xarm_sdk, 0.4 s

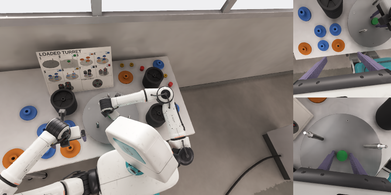R 408 27 65, 10 -17 -98, -87 -50 0, 60. L 255 272 237, 0 0 -100, 0 -100 0, 128. Base. Camera 32 146 1196, 35 -30 -89, -28 -94 20
right.set_servo_cartesian([408.4, 27.0, 65.0, -179.9, -11.2, -60.1])
right.set_gripper_position(400)
left.set_servo_cartesian([254.9, 271.9, 237.0, -180.0, 0.0, 0.0])
left.set_gripper_position(850)
base.move(0.0, 0.0, 0.0)

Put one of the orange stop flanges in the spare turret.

right.set_servo_cartesian([409.1, 27.4, 84.9, -180.1, -11.2, -60.1])
left.set_servo_cartesian([254.9, 271.9, 236.9, -180.0, 0.0, 0.0])
base.move(0.2, 0.0, 0.0)
